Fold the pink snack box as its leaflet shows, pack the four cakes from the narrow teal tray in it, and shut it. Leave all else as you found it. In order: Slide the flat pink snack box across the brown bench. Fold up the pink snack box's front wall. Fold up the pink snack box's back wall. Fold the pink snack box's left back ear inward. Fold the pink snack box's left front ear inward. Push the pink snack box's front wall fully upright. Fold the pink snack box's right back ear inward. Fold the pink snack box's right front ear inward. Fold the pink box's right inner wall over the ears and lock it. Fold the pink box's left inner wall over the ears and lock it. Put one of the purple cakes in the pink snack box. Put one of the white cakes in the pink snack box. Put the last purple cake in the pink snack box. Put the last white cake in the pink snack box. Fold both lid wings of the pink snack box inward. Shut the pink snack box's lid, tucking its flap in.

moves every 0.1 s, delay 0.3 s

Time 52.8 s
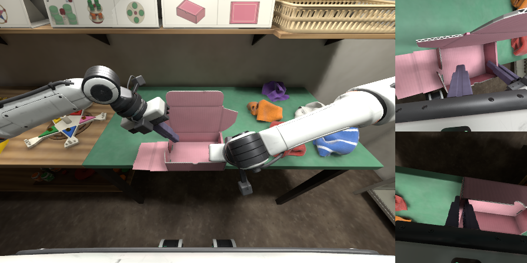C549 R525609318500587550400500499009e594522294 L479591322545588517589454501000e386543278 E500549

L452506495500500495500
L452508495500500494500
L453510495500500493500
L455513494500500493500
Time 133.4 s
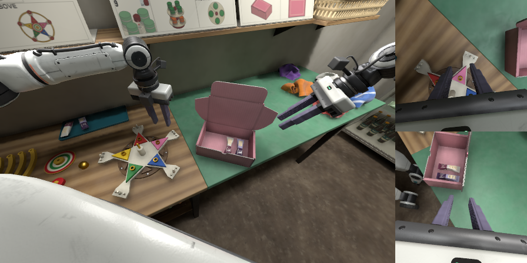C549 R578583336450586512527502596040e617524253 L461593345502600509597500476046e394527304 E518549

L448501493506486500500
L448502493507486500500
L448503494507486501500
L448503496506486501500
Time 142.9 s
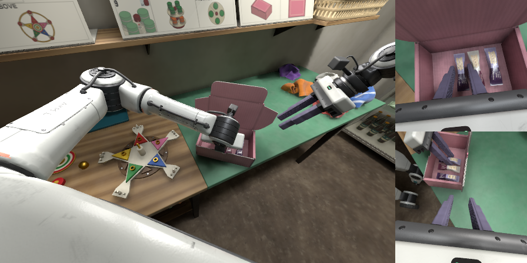C549 R578583336450586512528502596040e618524253 L526612335514586550596500473032e446539320 E518549

L485455498
Re500500501 L471465500e470478499
L459479504e456486497
L452492508e448494492
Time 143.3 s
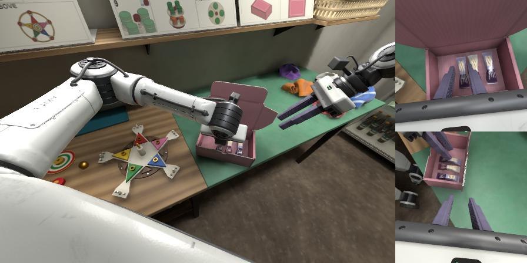C549 R578583336450586512527502596040e617524253 L524600334514586550596500473032e444535321 E518549

Re500501499 L449499511e444498488
L449499513e445500483
L449499514e445500477
L449503514e448502473
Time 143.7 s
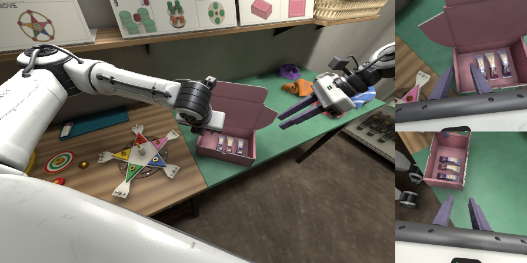C549 R578582336450586512528502596040e618524253 L505591336514586550596500473046e426527319 E518549

L450502515e451502469
L450500514
L448501508
L448501502
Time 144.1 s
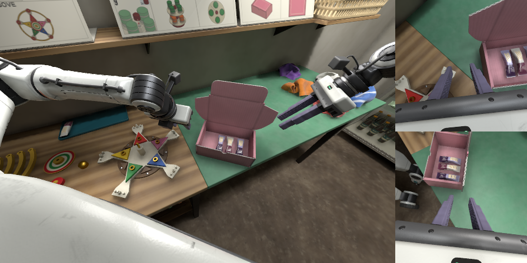C549 R578583336450586512528503596040e617524253 L482592342514586550596500473046e401529309 E518549

L448501496500498500500
L448502494500496500500
L448501493500494500500
L448501493500492501500
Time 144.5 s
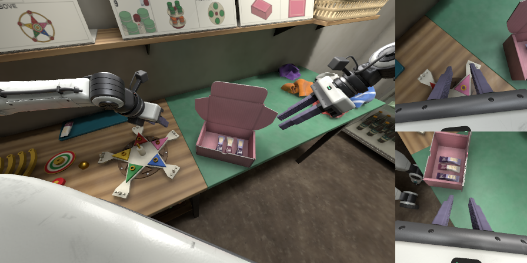C549 R578583336450586512527502596040e618524253 L459593345514586550596500473046e381530291 E518549

L447502493500491501500
L448502493500491500500
L448502494500490500500e493504455
L448503494500490501500e496506460
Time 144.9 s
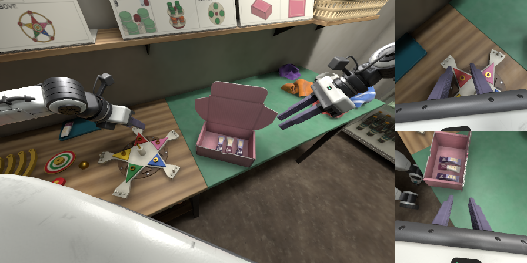C549 R578583336450586512527502596040e618524253 L436593342509586551598500483046e369532268 E518549

L448505495499491501500e498505464
L448507497499491500500
L448509498500491500500
L448510498500491501500
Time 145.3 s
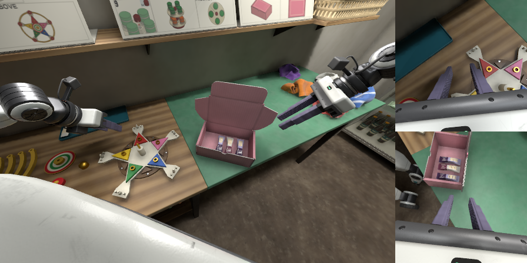C549 R578583336450586512528502596040e618524253 L412595339502586552600500497046e365534247 E518549

L448509499500491501500e502501484
L448508501500491500500e502504489
L449507508500491500500
L451507515501491501500
